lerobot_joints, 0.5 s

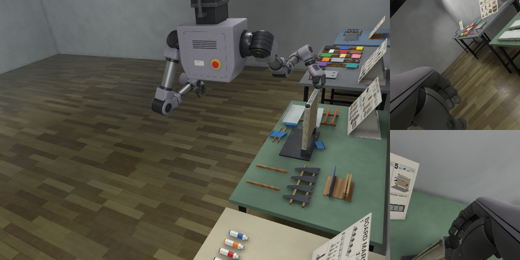R joints 48 3 43 -31 -108 114, 581 -401 340, 0 1 -100, -53 -85 -1, 21, tips 13 28 124, 22 64 125, 5 64 125, -12 43 56, -28 41 51. L joints -32 10 132 1 -48 1, 350 306 295, 26 10 -96, -96 12 -24, 25, tips 15 -27 124, 22 -67 125, 5 -66 125, -11 -40 66, -27 -38 59. Torso joints 642. Base. Camera -1293 -675 1095, 73 47 -49, 49 -87 -10
{"right_j1.pos": 48.2, "right_j2.pos": 2.9, "right_j3.pos": 42.8, "right_j4.pos": -31.0, "right_j5.pos": -108.2, "right_j6.pos": 114.3, "right_grip.pos": 22, "right_thumb_x.pos": 12.5, "right_thumb_y.pos": 27.6, "right_thumb_z.pos": 124.0, "right_index_x.pos": 21.9, "right_index_y.pos": 63.5, "right_index_z.pos": 125.1, "right_middle_x.pos": 5.0, "right_middle_y.pos": 63.9, "right_middle_z.pos": 124.7, "right_ring_x.pos": -11.8, "right_ring_y.pos": 42.8, "right_ring_z.pos": 55.7, "right_little_x.pos": -27.8, "right_little_y.pos": 40.6, "right_little_z.pos": 50.7, "left_j1.pos": -31.8, "left_j2.pos": 10.0, "left_j3.pos": 131.9, "left_j4.pos": 0.6, "left_j5.pos": -48.5, "left_j6.pos": 0.6, "left_grip.pos": 26, "left_thumb_x.pos": 15.2, "left_thumb_y.pos": -26.8, "left_thumb_z.pos": 124.0, "left_index_x.pos": 22.2, "left_index_y.pos": -66.7, "left_index_z.pos": 125.1, "left_middle_x.pos": 5.0, "left_middle_y.pos": -66.2, "left_middle_z.pos": 125.1, "left_ring_x.pos": -11.3, "left_ring_y.pos": -40.0, "left_ring_z.pos": 65.7, "left_little_x.pos": -27.1, "left_little_y.pos": -37.9, "left_little_z.pos": 59.2, "t1.pos": 642.3, "forward.pos": 0.0, "left.pos": 0.0, "turn_left.pos": 0.0}

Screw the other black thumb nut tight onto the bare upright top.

{"right_j1.pos": 48.3, "right_j2.pos": 2.9, "right_j3.pos": 42.6, "right_j4.pos": -30.9, "right_j5.pos": -108.2, "right_j6.pos": 114.2, "right_grip.pos": 37, "right_thumb_x.pos": 14.7, "right_thumb_y.pos": 21.6, "right_thumb_z.pos": 124.1, "right_index_x.pos": 22.7, "right_index_y.pos": 71.8, "right_index_z.pos": 125.3, "right_middle_x.pos": 5.0, "right_middle_y.pos": 72.8, "right_middle_z.pos": 124.6, "right_ring_x.pos": -11.7, "right_ring_y.pos": 39.7, "right_ring_z.pos": 63.0, "right_little_x.pos": -26.8, "right_little_y.pos": 38.0, "right_little_z.pos": 55.8, "left_j1.pos": -31.8, "left_j2.pos": 10.0, "left_j3.pos": 131.9, "left_j4.pos": 0.6, "left_j5.pos": -48.5, "left_j6.pos": 0.6, "left_grip.pos": 26, "left_thumb_x.pos": 15.3, "left_thumb_y.pos": -26.6, "left_thumb_z.pos": 123.8, "left_index_x.pos": 22.3, "left_index_y.pos": -67.4, "left_index_z.pos": 125.0, "left_middle_x.pos": 5.0, "left_middle_y.pos": -66.0, "left_middle_z.pos": 125.2, "left_ring_x.pos": -11.4, "left_ring_y.pos": -39.9, "left_ring_z.pos": 65.7, "left_little_x.pos": -27.5, "left_little_y.pos": -38.2, "left_little_z.pos": 59.1, "t1.pos": 642.3, "forward.pos": 0.0, "left.pos": 0.0, "turn_left.pos": 0.0}
